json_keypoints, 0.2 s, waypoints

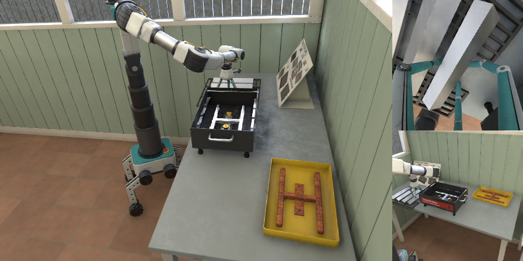R 502 -222 21, 0 0 -100, -49 -87 0, 67, tips 0 -48 199, 30 19 199, -30 20 199. Base. Camera -66 -1710 908, 19 80 -57, 95 -29 -9
{"arm": {"points": [502.1, -222.0, 140.6, 523.0, -184.0, 20.6, 480.9, -259.8, 20.6], "thumb": [0.0, -47.6, 199.1], "index": [30.1, 19.3, 198.8], "middle": [-30.1, 19.6, 198.7]}, "base": [0.0, 0.0, 0.000]}

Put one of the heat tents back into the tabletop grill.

{"arm": {"points": [502.6, -221.7, 180.9, 519.9, -190.3, 61.0, 485.4, -252.5, 60.8], "thumb": [0.0, -24.6, 196.0], "index": [24.9, 3.0, 196.5], "middle": [-24.9, 3.2, 196.4]}, "base": [0.0, 0.2, 0.000]}
